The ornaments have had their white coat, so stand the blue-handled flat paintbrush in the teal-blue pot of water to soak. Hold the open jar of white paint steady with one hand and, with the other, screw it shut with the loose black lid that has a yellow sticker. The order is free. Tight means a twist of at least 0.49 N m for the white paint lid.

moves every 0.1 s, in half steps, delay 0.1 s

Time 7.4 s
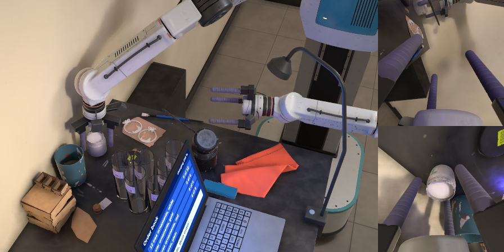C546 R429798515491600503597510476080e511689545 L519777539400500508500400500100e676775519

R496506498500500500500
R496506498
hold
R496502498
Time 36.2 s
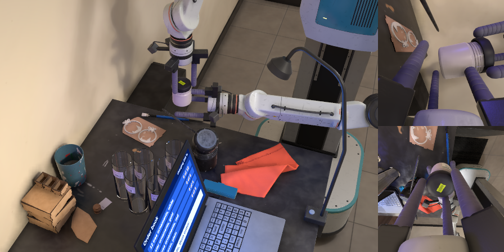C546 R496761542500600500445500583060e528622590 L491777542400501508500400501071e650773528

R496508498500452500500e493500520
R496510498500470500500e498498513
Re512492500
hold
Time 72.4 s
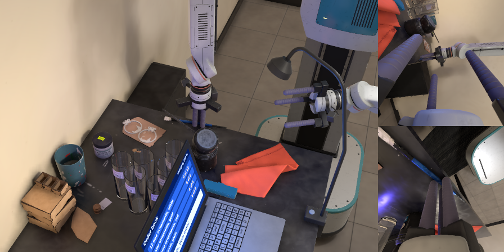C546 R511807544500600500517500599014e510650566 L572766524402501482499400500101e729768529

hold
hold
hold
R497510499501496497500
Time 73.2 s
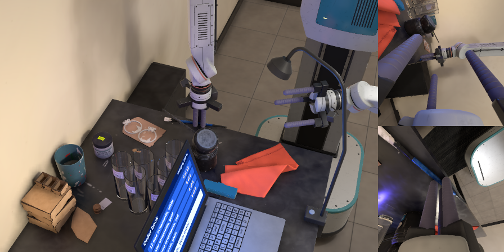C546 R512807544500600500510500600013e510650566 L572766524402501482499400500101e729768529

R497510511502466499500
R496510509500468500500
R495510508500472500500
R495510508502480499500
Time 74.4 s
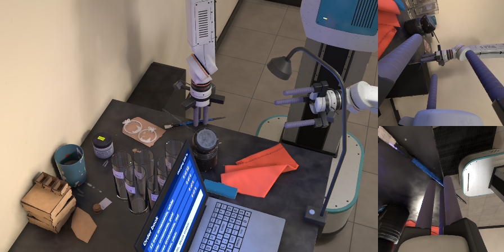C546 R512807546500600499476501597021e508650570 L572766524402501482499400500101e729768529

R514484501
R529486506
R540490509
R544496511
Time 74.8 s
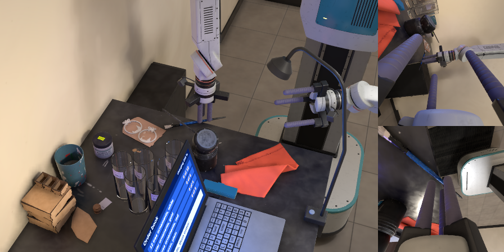C546 R517804548500600500476500597021e512646568 L572766524402501482499400500101e730768529

R541500510
R530500508
R518502503
hold
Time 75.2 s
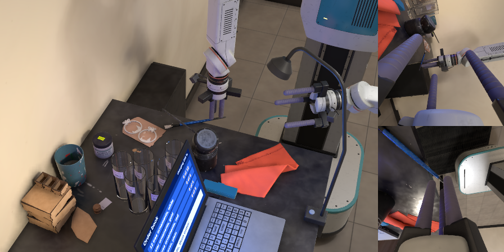C546 R526802550500600500476500597021e527643557 L572766524402501482499400500101e729768529

R499502498
Le524500528
hold
hold
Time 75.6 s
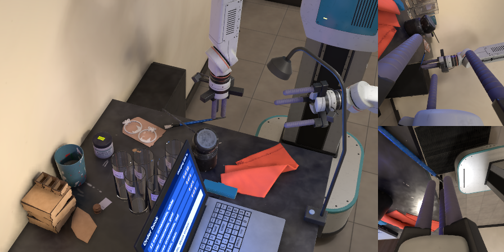C546 R527802551500600500476500597021e528642556 L572766524402501482499400500101e729769530

hold
hold
R498508497
R498516497
R498522497
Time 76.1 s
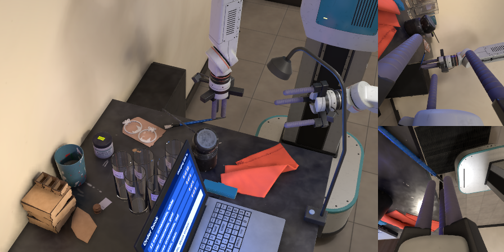C546 R527803550500600500476500597021e529643555 L572766524402501482499400500101e729769531

R500528496
R500528496500502500500
R498526497
R496520498
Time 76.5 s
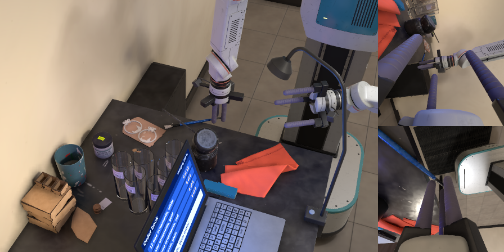C546 R528808550500600500476500597021e533648548 L572766524402501482499400500101e729769531

R496514498500500500478
hold
hold
R497504499
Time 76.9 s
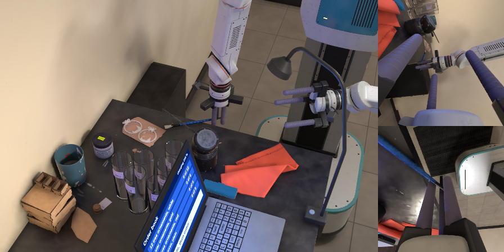C546 R527810550500600500476500597013e535651544 L572766524402501482499400500101e729769531

R497502499
R496496498
R498488497
R494472494500502500500
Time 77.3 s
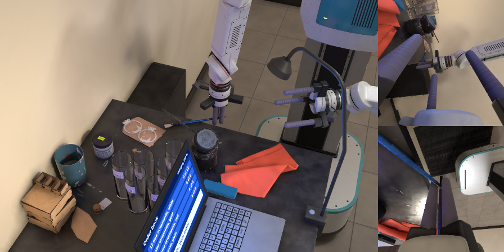C546 R527810550500600500476500597011e535651545 L572766524402501482499400500101e729769531

R489456490498508501500
R479444480496518505500
R466436471493528509500
R454434458490538511500
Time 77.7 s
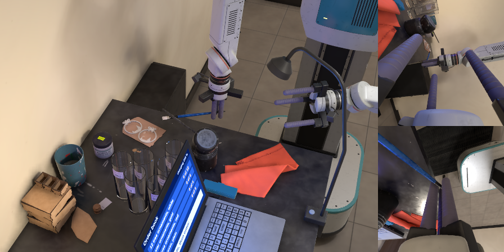C546 R525800548498600498483502599011e530640556 L572766524402501483499400500101e729769531

R444434450487546513500
R436436447483548515500
R431438448480548514500
R432438450478546513500
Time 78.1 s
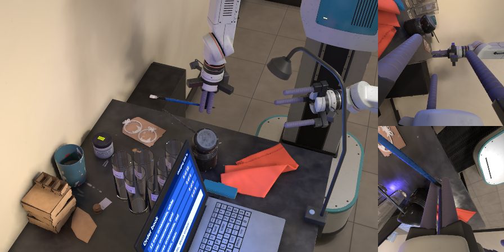C546 R514784538486599491516512598011e534629568 L572766524402501482499400500101e729769531

R429438452475544513500
R426440451469542511500
R425442452468542510500
R423442453467542511500
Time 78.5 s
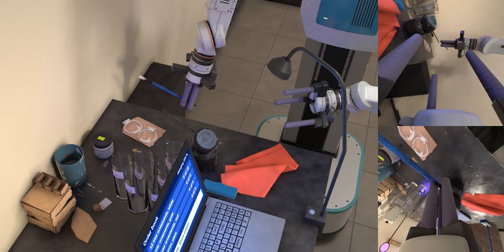C546 R498770528472594479546532583011e543624570 L572766524402501482499400500101e729769531

R422442456466540509500
R419444455463536508500
R418446456461536505500
R416448457458534504500
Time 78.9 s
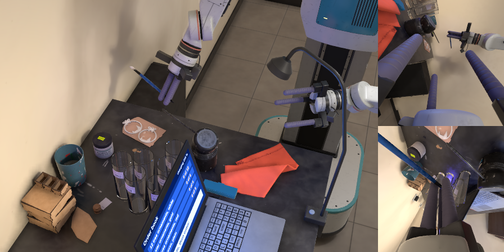C546 R481756518458584466565554553011e549622569 L572766524402501482499400500101e729769531

R416448457456532505500
R416450457454532504500
R414452458453530503500
R413456459451528499500
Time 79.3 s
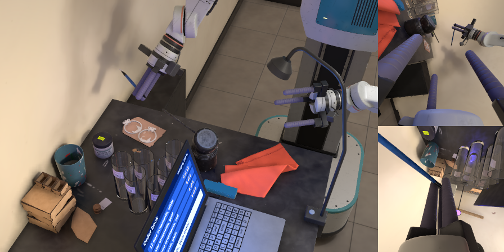C546 R463744509445569453572568514011e547624567 L572766524402501482499400500101e729769531

R410456458448526499500
R410462458445524498500
R409466457444524496500
R409472457442522493500
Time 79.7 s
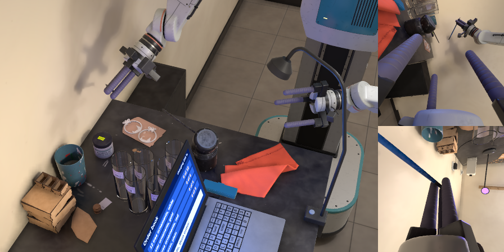C546 R444733500434548442572564472011e537629566 L572766524402501482499400500101e729769531

R411478456439518492500
R413488456438516490500
R419500458439514488500
R431510459443512487500
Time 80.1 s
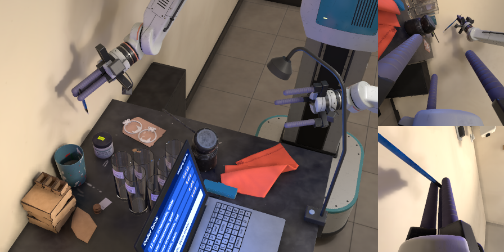C546 R424727491427524436568537437011e520639567 L572766524402501482499400500101e730769531

R443518464451510488500
R459520474463506489500
R475518482477504493500
R488512488488502496500
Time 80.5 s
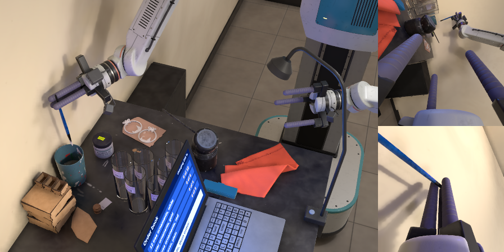C546 R411728484423507437564505423011e507653567 L572766524402501482499400500101e730769531

hold
R498508497502498499500
hold
hold
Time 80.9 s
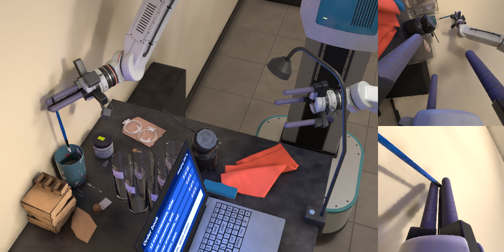C546 R410729483423505437563500423011e505655567 L572766524402501482499400500101e730769531

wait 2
R498506497
hold
R498508497
hold
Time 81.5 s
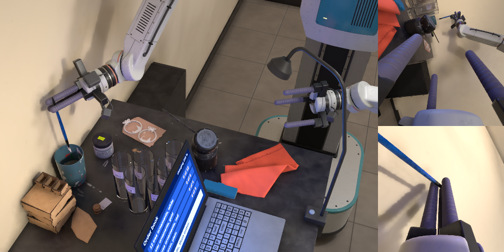C546 R410729483423506437564500423011e505655567 L572766524402501482499400500101e730769531

hold
hold
R496514498
R496524498
R496542498502500496500
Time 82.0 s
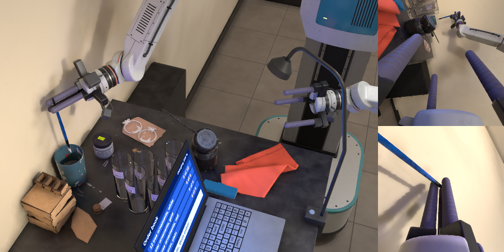C546 R410730483423506437564500423011e505656567 L572766524402501482499400500101e730769531

R496556498504500495500
R493564497504500495500
R493568497505500492500
R494568494507500491500
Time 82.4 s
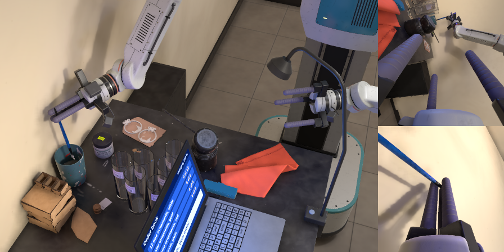C546 R410741483423509437563500423011e503662564 L572766524402501482499400500101e730769531

R494564494507500491500
R492558495506500494500
R492550495504500495500
R495540496504500495500
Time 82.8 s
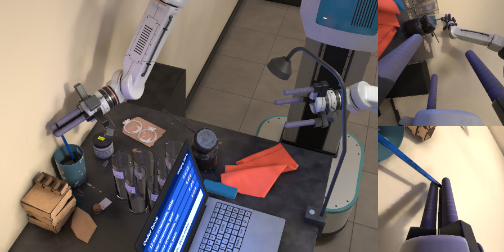C546 R409754482423516438563500422011e501669562 L572766524402501482499400500101e730769531

R495528496502500496500
R496522498
R496516498
hold
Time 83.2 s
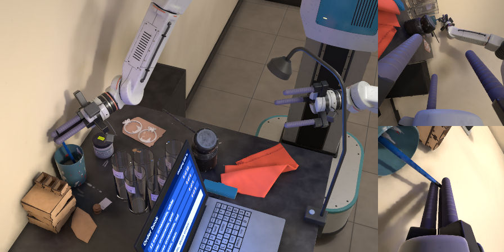C546 R408760482424519438563500422011e500673561 L572766524402501482499400500101e730769531

hold
R498506497
hold
R498506497502498499523
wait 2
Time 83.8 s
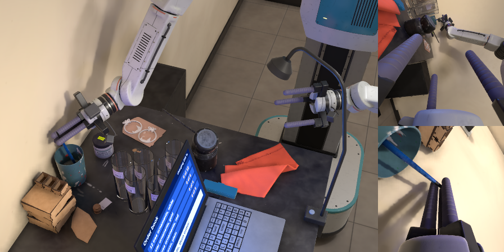C546 R408760482424519438564500423011e500673561 L572766524402501482499400500101e730769531

hold
hold
R502502503
R510500508
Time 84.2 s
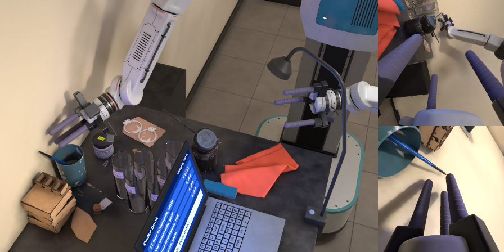C546 R408760482424519438564500423034e500673561 L572766524402501482499400500101e730769531

R519496516
R529490525
R537484531
R542478535500502500517
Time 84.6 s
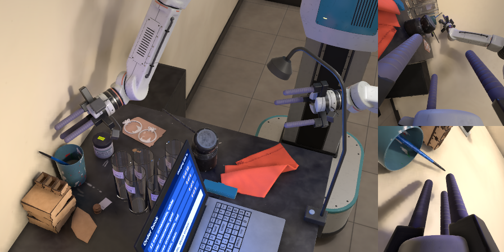C546 R413758486424520438564500423034e502668562 L572766524402501482499400500101e730769531

R547470539
R549462543500500500530
R548460541
R543462537500500500506
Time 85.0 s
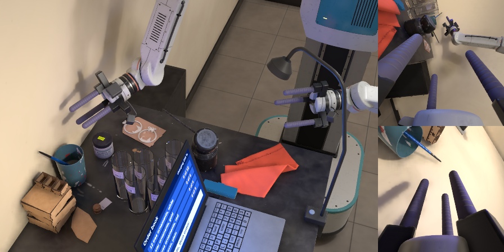C546 R425750495424520438563500423064e507655566 L572766524402501482499400500101e730769531

R530474526e535446516
R518486515
R506496506
hold
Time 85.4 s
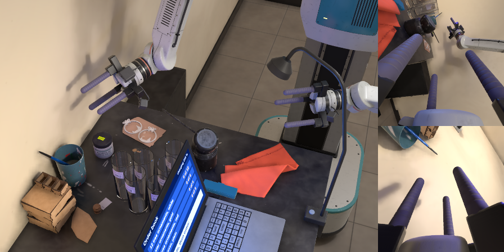C546 R433743502424520438563501423070e511645570 L572766524402501482499400500101e730769531

hold
hold
hold
hold
